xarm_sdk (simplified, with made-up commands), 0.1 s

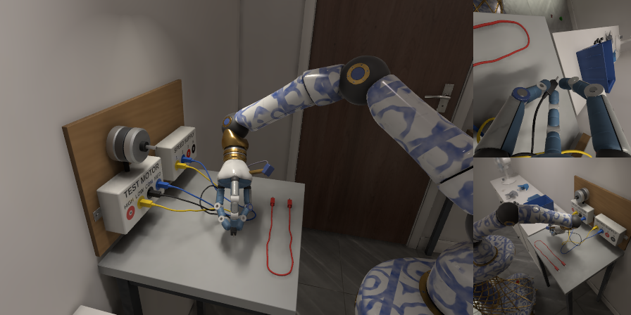R 512 86 85, -43 61 -67, 49 78 39, 15, tips 0 -12 150, 18 11 146, -10 10 150. Camera 206 516 505, 52 -74 -43, -81 -58 2
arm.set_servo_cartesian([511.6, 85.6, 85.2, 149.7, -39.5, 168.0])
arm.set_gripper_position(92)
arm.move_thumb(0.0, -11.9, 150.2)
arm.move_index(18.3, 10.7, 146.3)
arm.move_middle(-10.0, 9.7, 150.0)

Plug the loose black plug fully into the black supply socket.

arm.set_servo_cartesian([532.1, 62.4, 90.9, 149.7, -39.5, 158.5])
arm.set_gripper_position(1)
arm.move_thumb(0.0, -4.0, 147.0)
arm.move_index(18.3, 10.8, 146.3)
arm.move_middle(0.3, -3.6, 143.0)
